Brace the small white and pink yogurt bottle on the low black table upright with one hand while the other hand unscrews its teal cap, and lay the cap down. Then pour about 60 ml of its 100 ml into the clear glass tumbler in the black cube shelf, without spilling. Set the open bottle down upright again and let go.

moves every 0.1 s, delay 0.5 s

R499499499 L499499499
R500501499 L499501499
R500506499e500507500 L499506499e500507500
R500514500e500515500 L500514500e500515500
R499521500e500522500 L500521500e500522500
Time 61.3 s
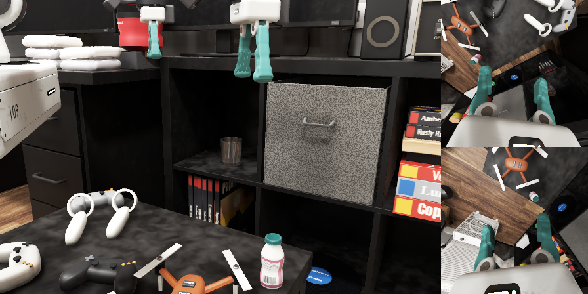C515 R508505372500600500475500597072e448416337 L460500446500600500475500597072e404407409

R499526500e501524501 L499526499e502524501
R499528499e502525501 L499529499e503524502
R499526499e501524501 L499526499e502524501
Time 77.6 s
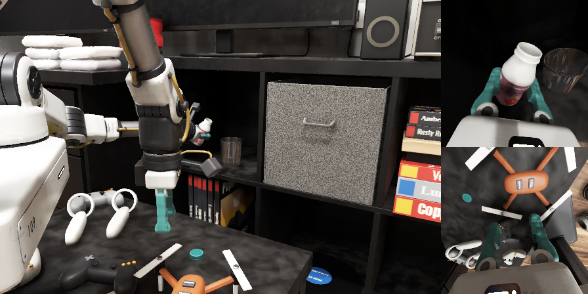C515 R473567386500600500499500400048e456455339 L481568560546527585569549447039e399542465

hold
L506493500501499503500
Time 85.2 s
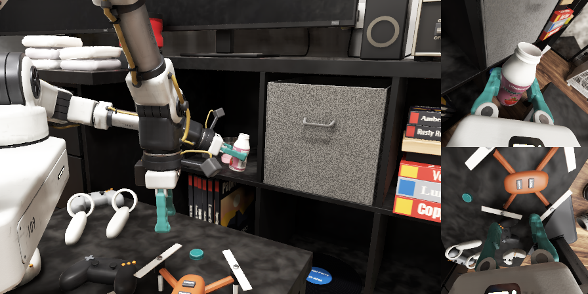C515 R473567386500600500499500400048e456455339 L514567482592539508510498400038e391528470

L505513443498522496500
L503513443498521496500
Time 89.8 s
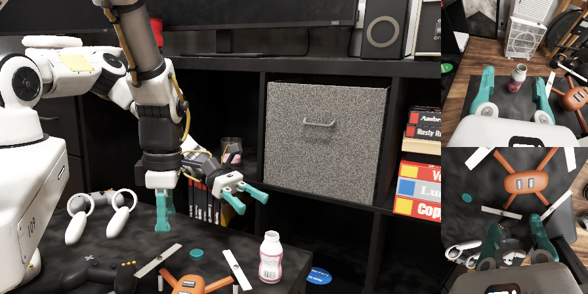C515 R473567386500600500499500400048e456455339 L516576423568527432430500429064e424509469

hold
hold
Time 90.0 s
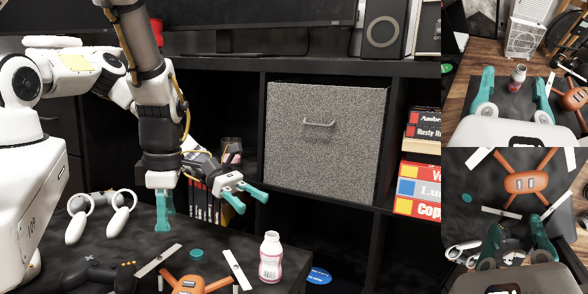C515 R473567386500600500499500400048e456455339 L516576423568527432430500429064e424509469

hold
hold
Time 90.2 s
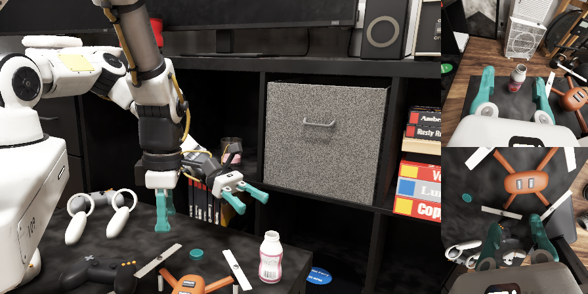C515 R473567386500600500499500400048e456455339 L516576423568527432429500429064e424509469

hold
hold
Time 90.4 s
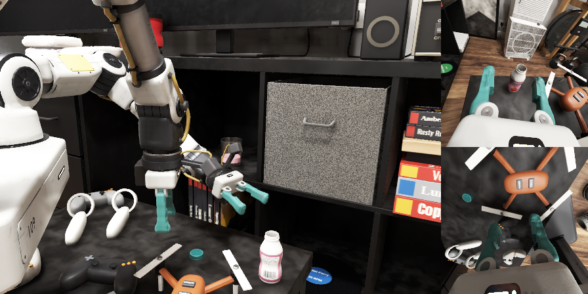C515 R473567386500600500499500400048e456455339 L516576423568527432429500429064e424509469

hold
hold
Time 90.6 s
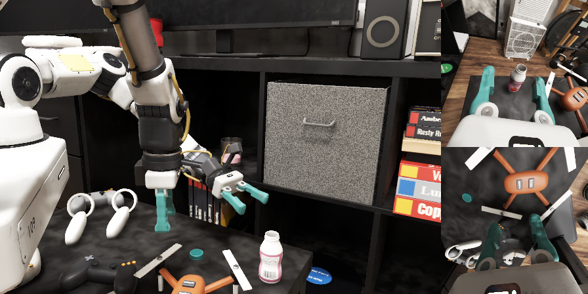C515 R473567386500600500499500400048e456455339 L516576423568527432429500429064e424509469

hold
hold
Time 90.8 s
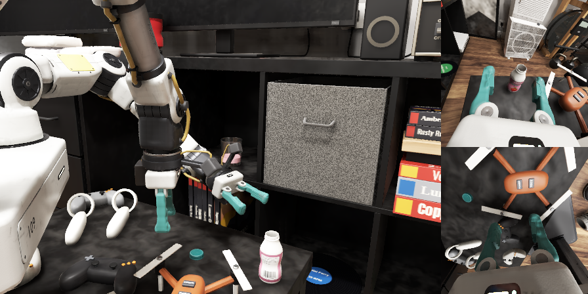C515 R473567386500600500499500400048e456455339 L516576423568527432429500429064e424509469

hold
hold
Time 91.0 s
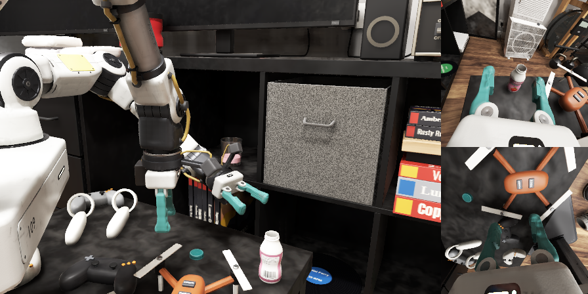C515 R473567386500600500499500400048e456455339 L516576423568527432429500429064e424509469

hold
hold
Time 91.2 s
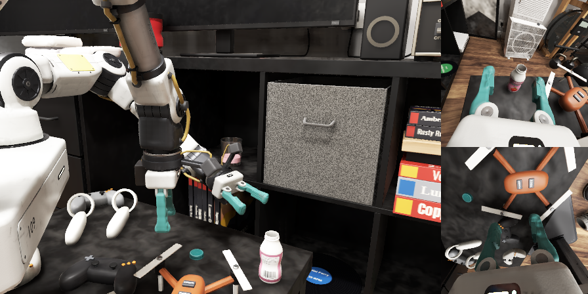C515 R473567386500600500499500400048e456455339 L516576423568527432429500429064e424509469

done
